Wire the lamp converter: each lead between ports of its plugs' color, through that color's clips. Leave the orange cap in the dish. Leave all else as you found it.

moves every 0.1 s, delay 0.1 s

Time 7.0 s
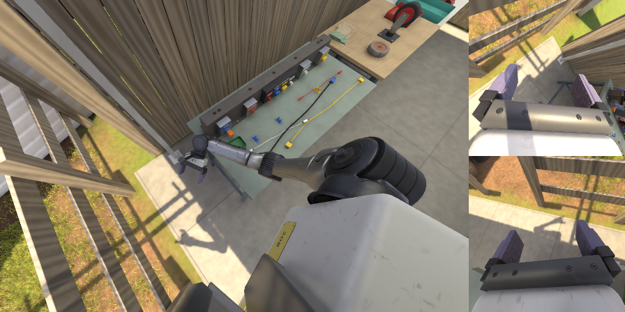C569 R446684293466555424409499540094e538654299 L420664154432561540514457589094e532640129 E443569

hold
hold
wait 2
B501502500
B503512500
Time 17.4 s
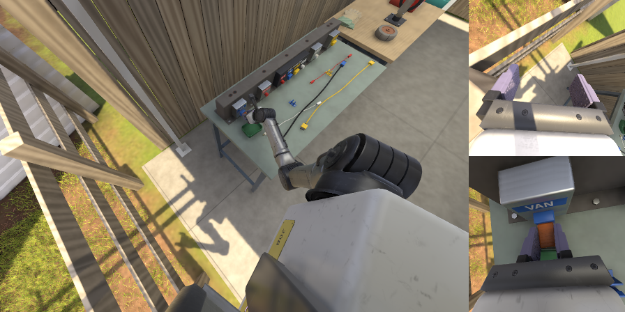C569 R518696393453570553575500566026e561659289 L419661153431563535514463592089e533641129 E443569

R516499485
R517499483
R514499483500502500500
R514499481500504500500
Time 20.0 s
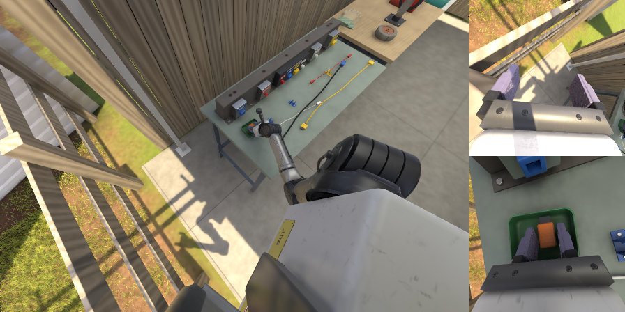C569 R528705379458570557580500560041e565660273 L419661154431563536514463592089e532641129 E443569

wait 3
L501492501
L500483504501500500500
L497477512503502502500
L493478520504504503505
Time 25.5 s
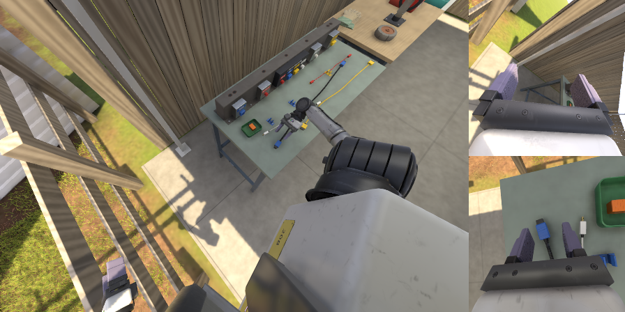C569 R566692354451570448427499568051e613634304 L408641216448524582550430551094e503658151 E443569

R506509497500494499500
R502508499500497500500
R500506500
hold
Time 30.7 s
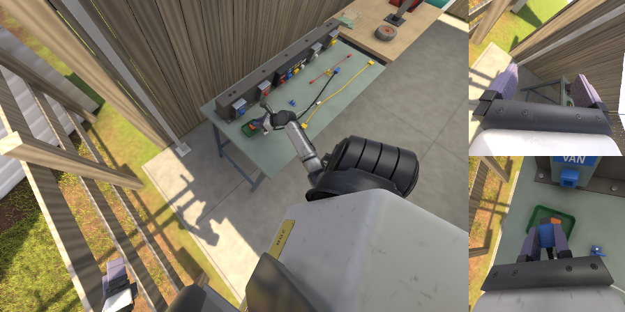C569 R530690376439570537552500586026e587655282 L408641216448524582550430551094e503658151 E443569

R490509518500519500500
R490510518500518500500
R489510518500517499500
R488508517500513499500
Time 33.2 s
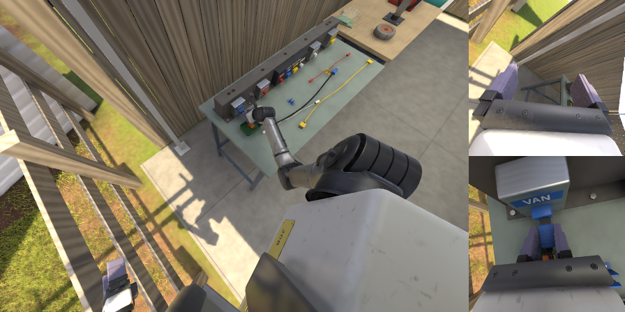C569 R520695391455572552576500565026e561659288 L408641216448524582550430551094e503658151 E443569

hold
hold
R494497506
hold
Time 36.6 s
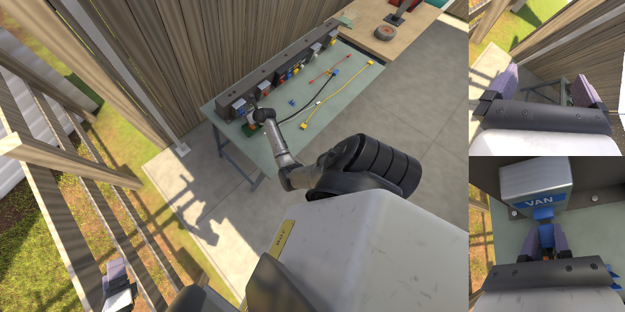C569 R518695392454572552575500566026e560658289 L408641216448524582550430551094e503658151 E443569

R489500512
R487501515e493497514
R486501515
R487501515
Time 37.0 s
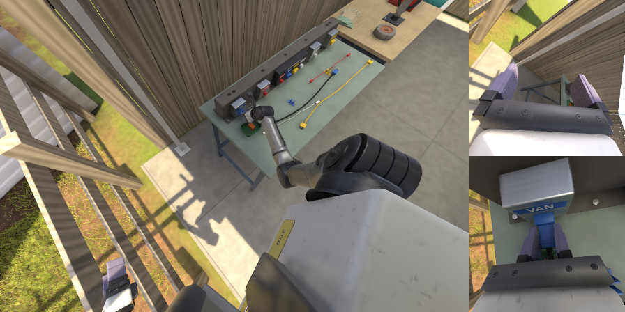C569 R517695394454573551575500566026e559658292 L408641216448524582550430552094e503657151 E443569

R487500514
R491500511
R494500506
R498500502
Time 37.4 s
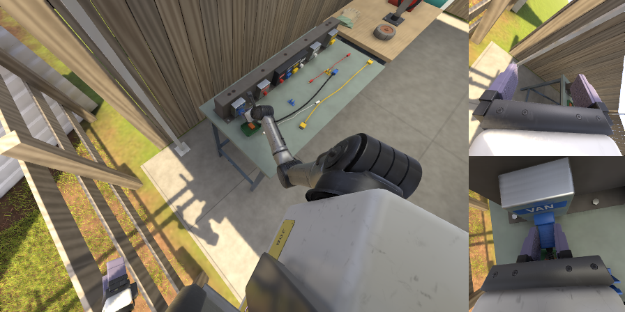C569 R517695393454573551575500566026e560658292 L408641216448524582550430551094e503658151 E443569

R501500498
R501500498
hold
R501500498
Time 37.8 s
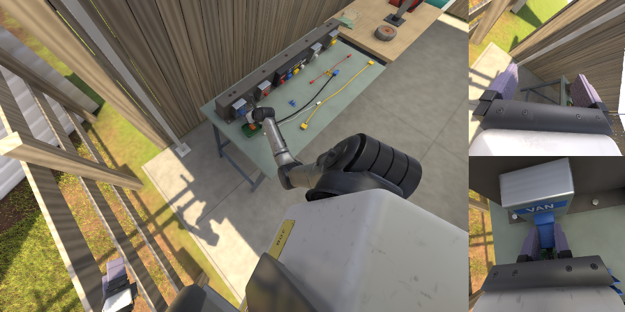C569 R517695393454572552575500566026e560658290 L408640216448524582550430551094e503658151 E443569

hold
R501500498500500500521
hold
R500500499
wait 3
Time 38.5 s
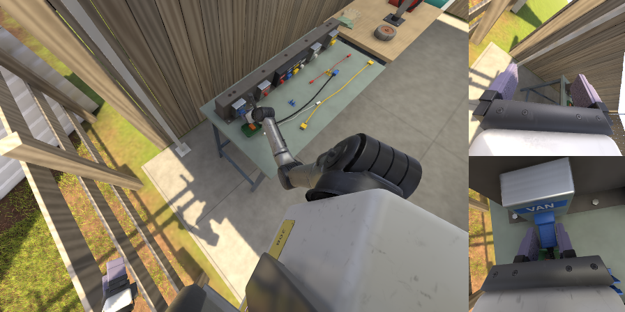C569 R517695393454572552575500566042e560658290 L408640216448524582550430551094e503658151 E443569

hold
hold
hold
R501491499
R503481497
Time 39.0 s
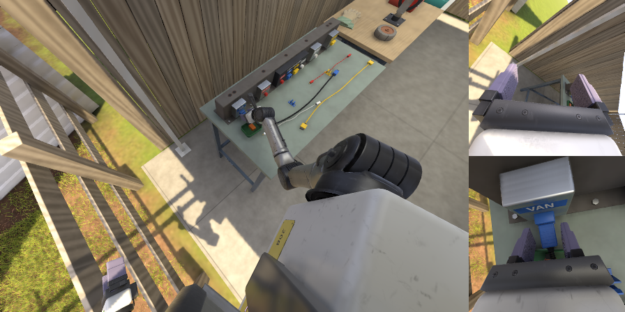C569 R517694393454572552575500566047e560658290 L408640216448524582550430551094e503658151 E443569

R506470494
R508463491e510500494
R509457490e509500495
R509454491e495501496
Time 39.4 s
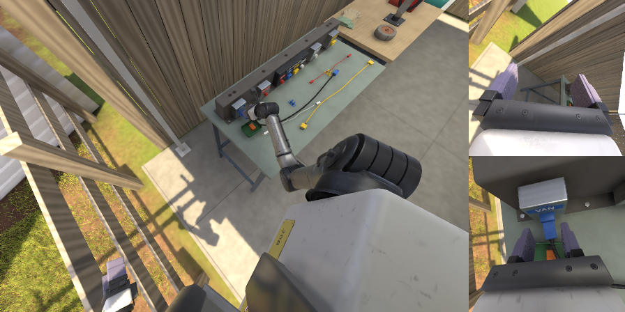C569 R520680389454572552575500566047e563659287 L408641216448524582550430551094e503658151 E443569

R506455494e488501500
R501462497
R500478499
R501492501
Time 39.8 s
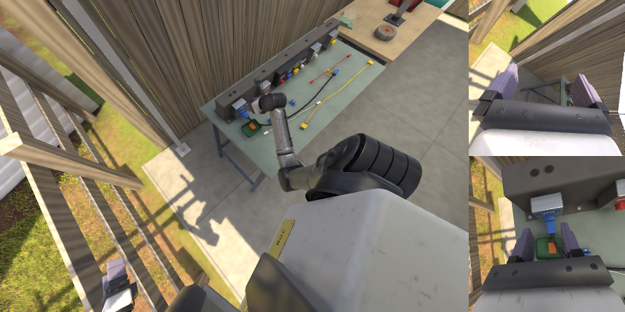C569 R522664387454572552575500566047e560659288 L408641216448524582550430551094e503658151 E443569

R500500500
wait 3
R500500500
R500500500500499499500
R501500500501498498500
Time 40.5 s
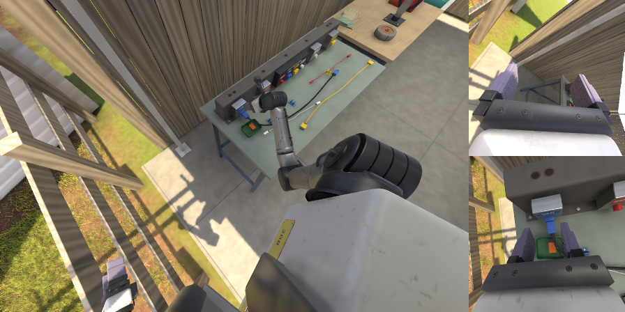C569 R522664388454572552574499567047e560659289 L408641216448524582550430551094e503658151 E443569

R502501500502497496500e501500500
R502502500503495495500
R502502500504493493500e500500501
R504502501504492491500e499500501
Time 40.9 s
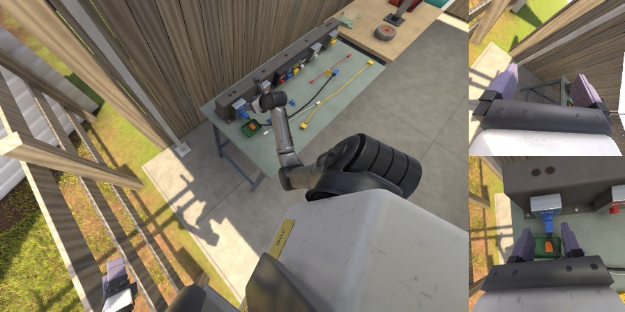C569 R523665388456573552569492571047e561659289 L408641216448524582550430551094e503658151 E443569

R504502501505491490500e499499502
R504503501505489489500e502499502
R505504500506487487500e502500502
R506504500506486486500e502500502
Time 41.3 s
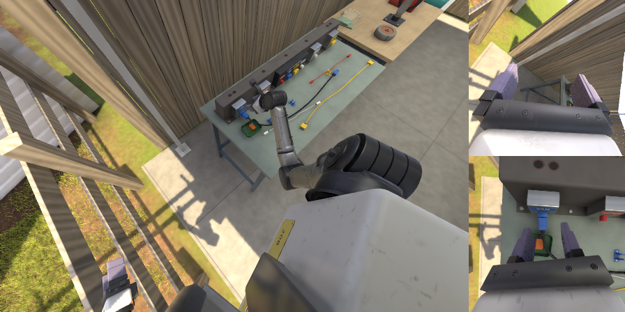C569 R525666388460577551552473581047e561658290 L408641216448524582550430551094e503658151 E443569

R507503500507485485500e503499502
R507503500507483483500e503499503
R508504500507481482500e503499503
R508505501507480481500e503499503
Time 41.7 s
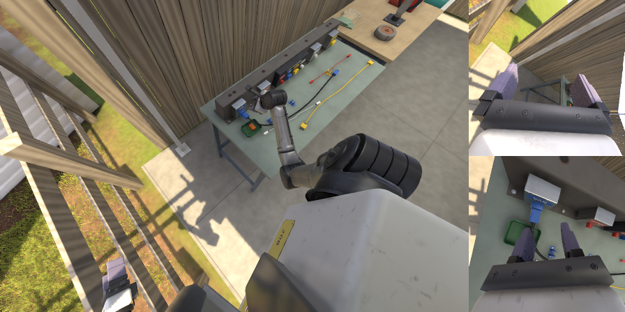C569 R528668388466580549526458587047e563658291 L408641216448524582550430551094e503658151 E443569

R510504501507479480500e503499503
R510504500506478479500e503499503
R511504500506477479500e503499504
R511504500505475478500e503499504
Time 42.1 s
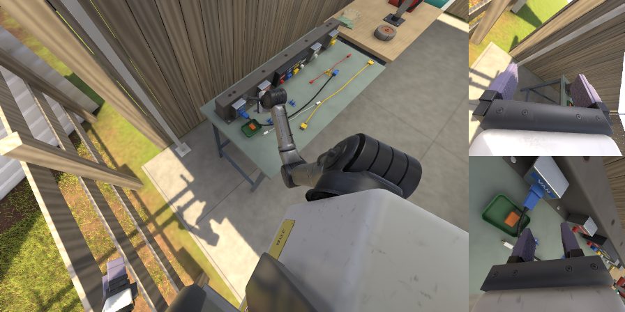C569 R532670388476585547479448583047e564658292 L408641216448524582550430551094e503658151 E443569

R511504500505473477500e504499504
R512503500504472477500e504499504
R513503500504472476500e504499504
R513503501503472476500e504498504
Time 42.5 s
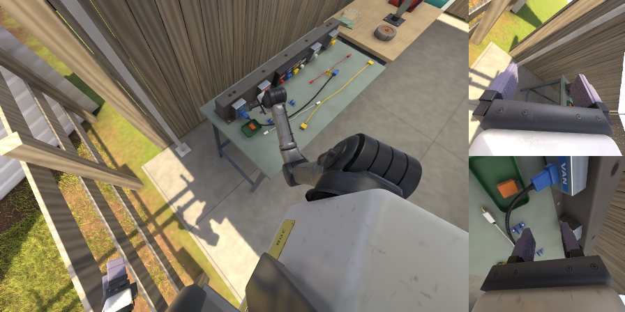C569 R537671388488588545433459562047e566657293 L408640216448524582550430551094e503658151 E443569

R513502501502471476500e504498504
R514501500500470476500e503498505
R514501499499469476500e503499504
R514501500498469476500e504498504
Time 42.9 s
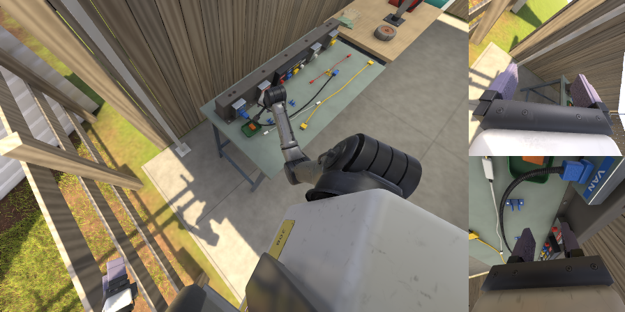C569 R542671388498591542406483531047e567657295 L408641216448524582550430551094e503658151 E443569

R514500500497469476500e504498505
R514500500496469476500e504498505
R514500500495469477500e504499504
R514499500494470477500e504498504
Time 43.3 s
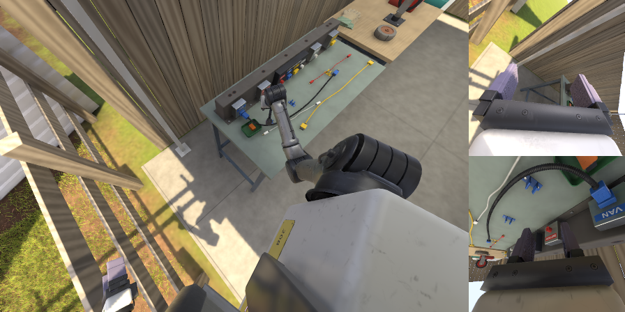C569 R548672388511591539402517487047e569656297 L408641216448524582550430551094e503658151 E443569

R514498500493471478500e504498504
R514498499492471478500e504498504
R513498499491471479500e504499503
R513497499491472480500e503499503
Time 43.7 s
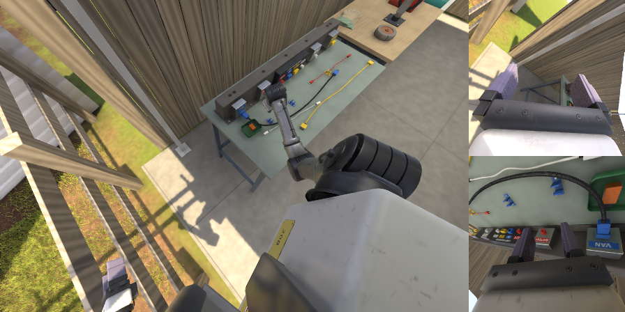C569 R554671388524590536426541447047e571655299 L408641216448524582550430551094e503658151 E443569

R512496499490473480500e503498504
R512496499489475481500e503498504
R512496499489476482500e503498504
R511497499488477483500e503498503
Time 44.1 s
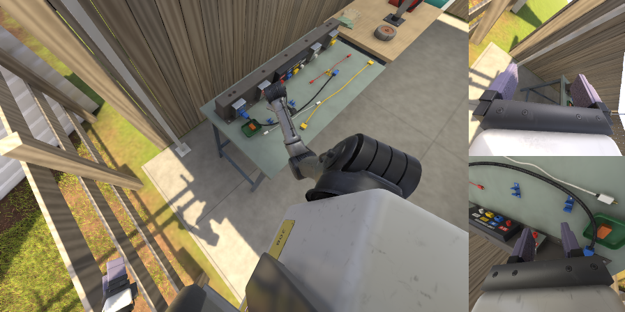C569 R560669387536587533468545417047e572654300 L408641216448524582550430551094e503658151 E443569

R510497499488478484500e503498503
R510496499488480486500e503498503
R510496499489481487500e503499503
R509496499489482487500e503499503
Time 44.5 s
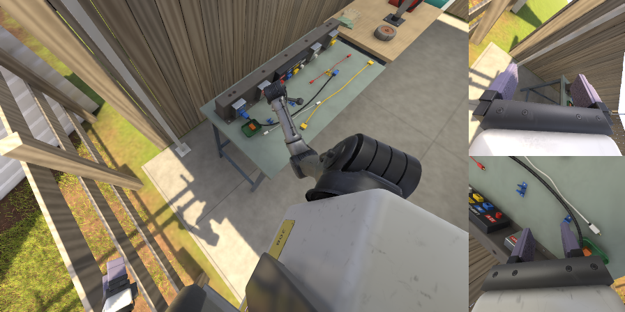C569 R563668387544585530498535406047e574654301 L408641216448524582550430551094e503658151 E443569

R507496499489484488500e502499503
R507496499490485489500e502498503
R506497499490487491500e502499502
R506497499491488492500e501499502
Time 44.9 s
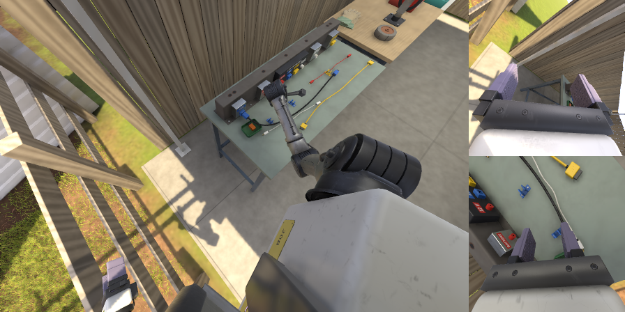C569 R567666386551582527525516405047e575653302 L408641216448524582550430551094e503658151 E443569

R505497500492490493500e501499502
R504497500493491493500e501499501
R504498499494493494500e501499501
R503498499495494496500e501500501
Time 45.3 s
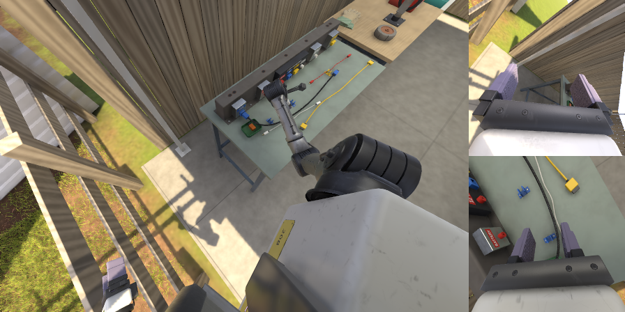C569 R568665386555579526538504408047e575653303 L408641216448524582550430551094e503658151 E443569

R502499500496496497500
R501499500498497498500
R501499500499498499500
hold
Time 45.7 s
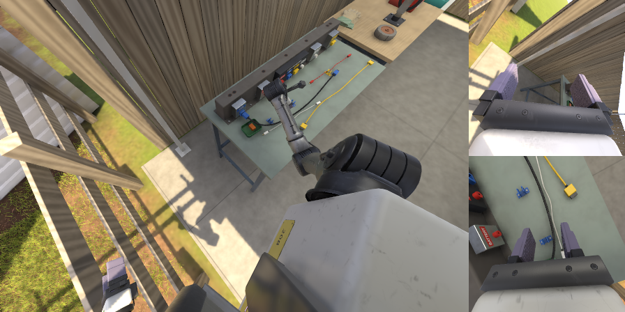C569 R569664386556579526542500409047e576652303 L408640216448524582550430551094e503658151 E443569

hold
R500502500500500500489
R500514500
R500527499e495504491
R499538499
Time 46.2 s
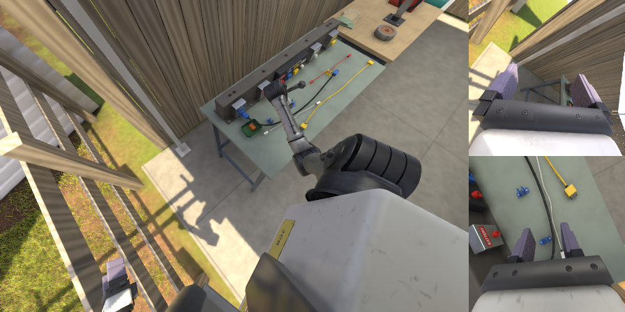C569 R569670386556579526542500409036e575653302 L408641216448524582550430551094e503658151 E443569

R499542500
R500543500
R500541500
R500534500
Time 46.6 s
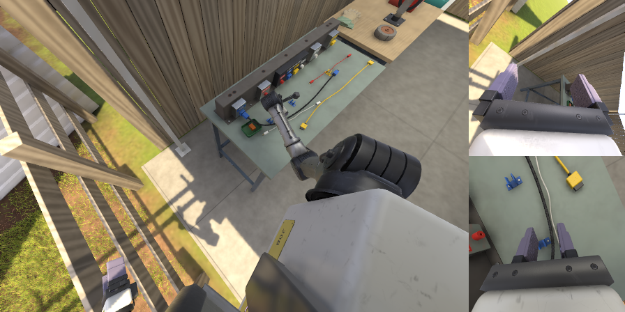C569 R569685386556579526542500409036e574655299 L408641216448524582550430551094e503658151 E443569

R500525500
R500515500
R500509500500500500500
R499505500
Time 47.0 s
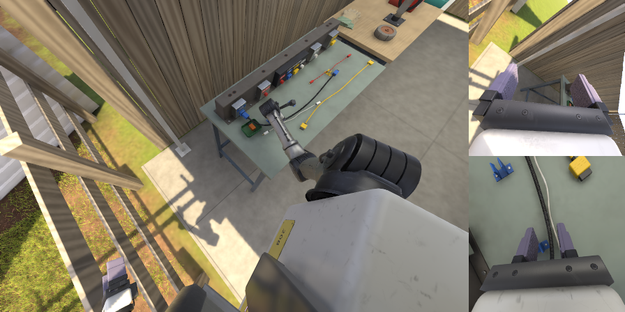C569 R569695386556579526542500409036e573655298 L408641216448524582550430551094e503658151 E443569

hold
hold
hold
R504507501
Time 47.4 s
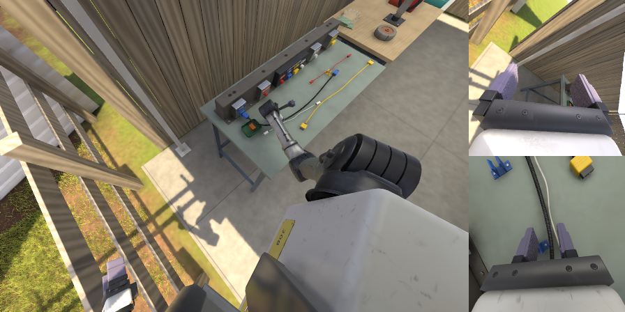C569 R569696386556579526542500409036e573655298 L408641216448524582550430551094e503658151 E443569

R507514503500499500500
R509519503
R507519503500499500500
R504517502
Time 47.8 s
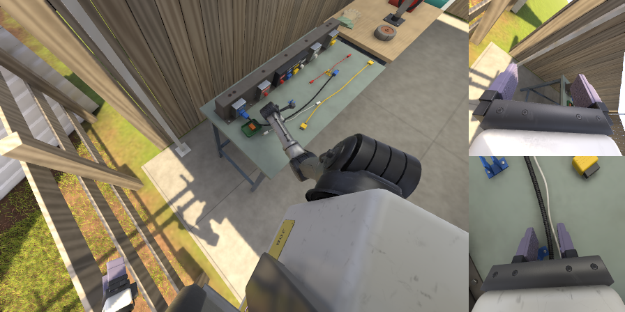C569 R572702387556579526543500410036e573654299 L408641216448524582550430551094e503658151 E443569

R502513501
R501507500
R500503500
hold
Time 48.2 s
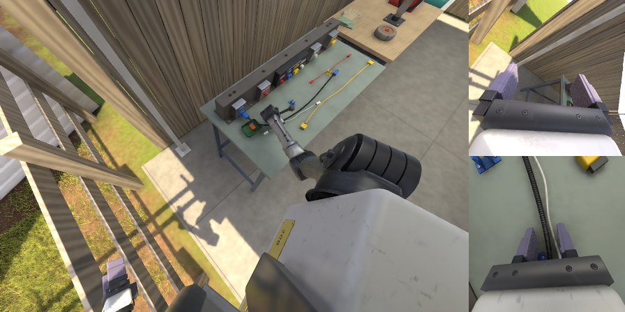C569 R572706387556579526543500410036e573654299 L408641216448524582550430551094e503658151 E443569

R500500500500500500464
hold
hold
hold
